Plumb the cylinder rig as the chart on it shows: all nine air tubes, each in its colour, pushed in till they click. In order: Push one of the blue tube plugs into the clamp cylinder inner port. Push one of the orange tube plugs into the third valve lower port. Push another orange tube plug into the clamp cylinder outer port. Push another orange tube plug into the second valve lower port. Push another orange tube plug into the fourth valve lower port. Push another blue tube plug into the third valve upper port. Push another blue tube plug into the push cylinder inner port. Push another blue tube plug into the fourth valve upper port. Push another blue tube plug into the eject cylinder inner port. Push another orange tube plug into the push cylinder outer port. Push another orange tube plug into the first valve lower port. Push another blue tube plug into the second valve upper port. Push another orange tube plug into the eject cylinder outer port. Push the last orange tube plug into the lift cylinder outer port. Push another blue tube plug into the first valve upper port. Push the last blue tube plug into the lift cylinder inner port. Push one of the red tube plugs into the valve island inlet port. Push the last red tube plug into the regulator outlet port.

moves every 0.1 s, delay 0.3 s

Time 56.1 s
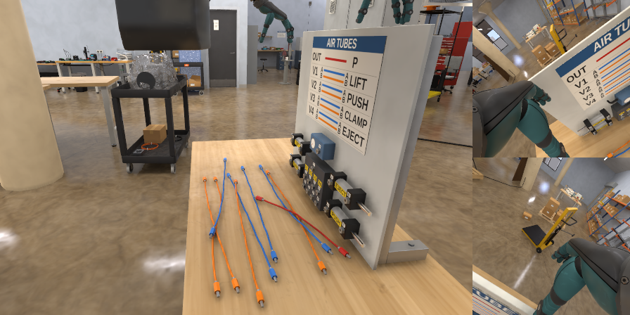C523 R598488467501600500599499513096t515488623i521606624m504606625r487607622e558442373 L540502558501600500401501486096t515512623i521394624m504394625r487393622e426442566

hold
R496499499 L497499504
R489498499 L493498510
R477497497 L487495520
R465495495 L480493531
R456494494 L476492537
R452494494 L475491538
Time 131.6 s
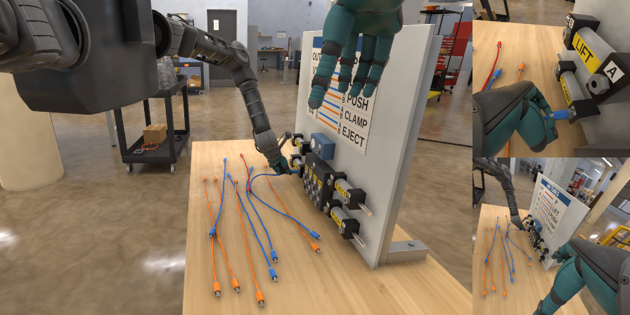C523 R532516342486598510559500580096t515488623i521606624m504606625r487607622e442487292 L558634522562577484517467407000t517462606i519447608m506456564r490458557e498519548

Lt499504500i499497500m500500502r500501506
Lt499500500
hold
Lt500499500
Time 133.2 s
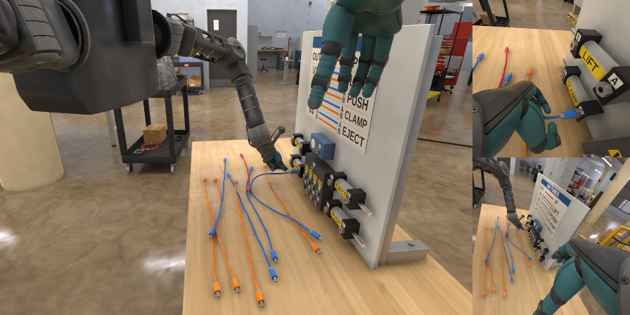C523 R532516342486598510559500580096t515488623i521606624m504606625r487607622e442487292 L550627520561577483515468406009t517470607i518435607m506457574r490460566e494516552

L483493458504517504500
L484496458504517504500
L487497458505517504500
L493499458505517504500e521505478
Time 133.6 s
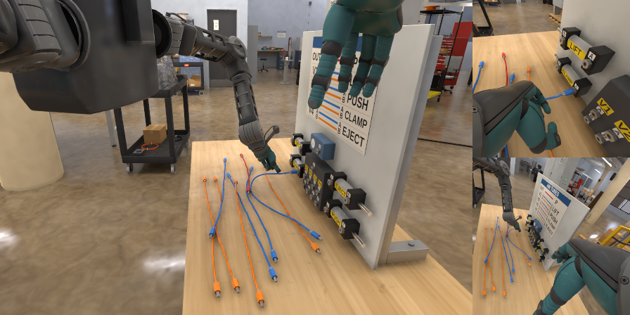C523 R532516342486598510559500580096t515488623i521606624m504606625r487607622e442486292 L542623504552582475497473404009t517470607i518435607m506457574r490460566e496515551

L499501459505516504500e524504473
L504503460506516503500
L505504460506517503500
L505504459506517503500
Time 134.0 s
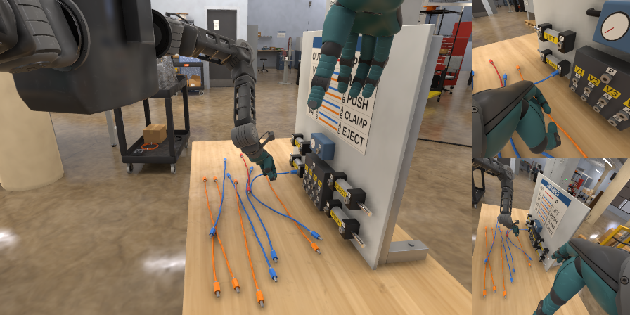C523 R531516342486598510559500580096t515488623i521606624m504606625r487607622e442486292 L538622486540587470474479406009t517470607i518435607m506457574r490460566e503518544

L506504459506517502500
L508504459506517502500
L510504460506516502500
L514504460506516501500
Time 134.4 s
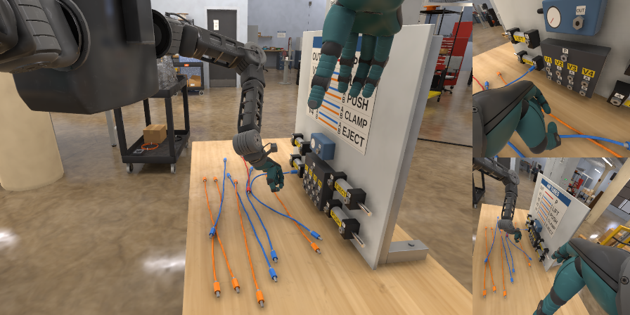C523 R532516342486598510559500580096t515488623i521606624m504606625r487607622e442486292 L539624468528591470452486413009t517470607i518435607m506457574r490460566e512520531

L517505459506517501500e513500462
L520506459506517501500e512498461
L522506460506516500500e509500462
L520507463506515499500e505504465
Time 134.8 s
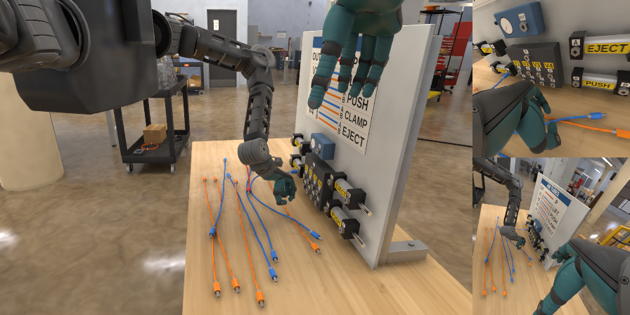C523 R532516342486598510559500580096t515488623i521606624m504606625r487607622e442486292 L544626451519594473432493427009t517470607i518435607m506457574r490460566e519522516

L518509466506514499500
L513514475504510499500
L508517485502506499500
L503517495501503500500
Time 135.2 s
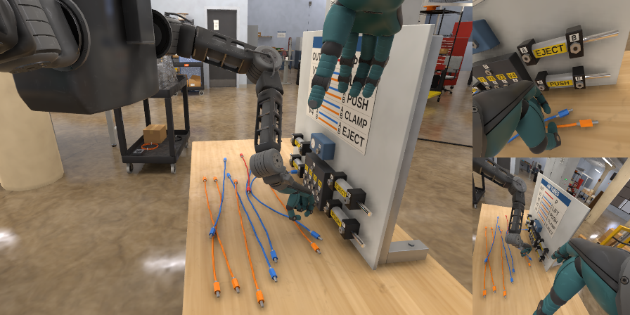C523 R532516342486598510559500580096t515488623i521606624m504606625r487607622e442486292 L553629434513597479417499444009t517470607i518435607m506457574r490460566e523523499

L501512499
L500506500
hold
hold
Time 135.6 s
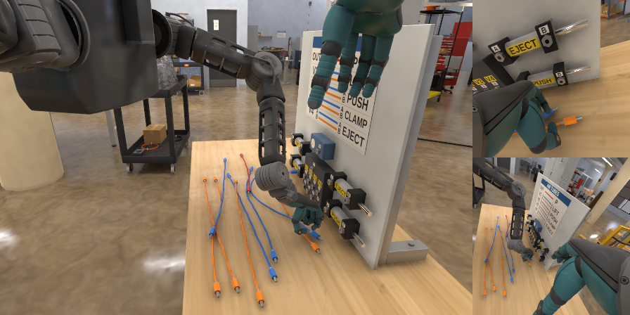C523 R531516342486598510559500580096t515488623i521606624m504606625r487607622e442486292 L556636428512598481413501452009t517470607i518435607m506457574r490460566e522527490

hold
L503503497500501500500
L505506492500503500500
L507510488500504500500
L507512488500504499500
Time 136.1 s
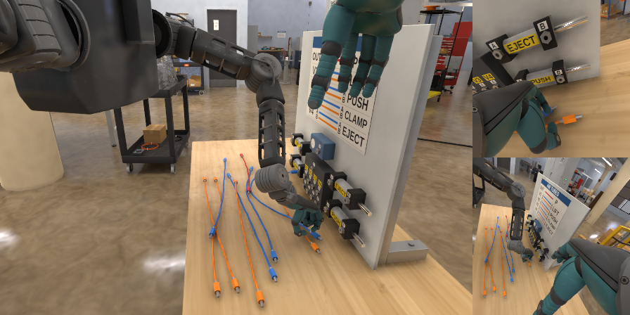C523 R532516342486598510559500580096t515488623i521606624m504606625r487607622e442486292 L556637428512597481413501452009t517470607i518435607m506457574r490460566e522528490

L504513492
L501512496500501500500
L501509499
L501506500
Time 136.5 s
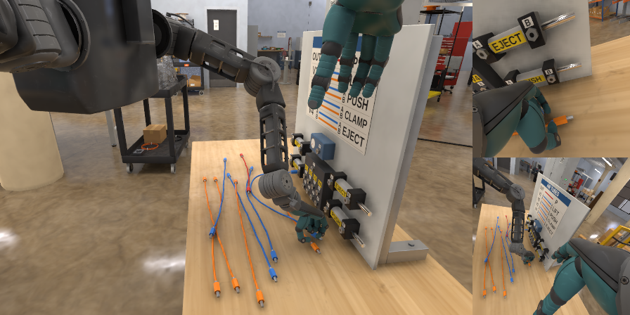C523 R532516342486598510559500580096t515488623i521606624m504606625r487607622e442486292 L559640424511597481410502456009t517470607i518435607m506457574r490460566e520531486

L500503500
hold
hold
Lt500495500i500505501
